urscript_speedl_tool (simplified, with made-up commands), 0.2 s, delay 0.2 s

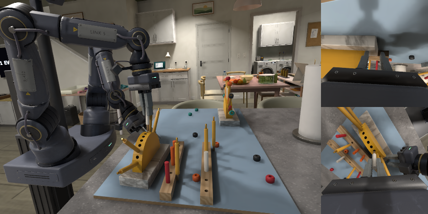R -54 171 622, 6 99 -8, -68 11 73, 11. L -45 306 702, 64 68 -35, 47 2 88, 30. Base. Camera 361, -2 25 97, 100 7 0

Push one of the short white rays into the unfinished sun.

right: speedl(in_tool([0.001, 0.003, 0.026, 0.00, 0.00, 0.00]), a=5)
right: rq_move(255)
left: speedl(in_tool([0.000, 0.000, 0.000, 0.00, 0.00, 0.00]), a=5)
left: rq_move(186)
set_base([0.000, 0.000, 0.00])
